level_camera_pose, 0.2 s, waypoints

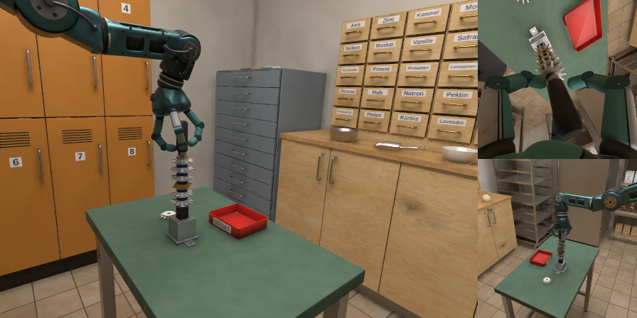R -132 148 708, 28 95 -9, 91 -30 -28, 37, tips 0 -27 137, 23 13 136, -23 13 136. Base. Camera 391, 1 23 97, 100 -4 0
R467537427528595491591470472037t500500500i500500500m500500500 B500500500

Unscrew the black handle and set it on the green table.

R467537426520595478565470430037i501500500
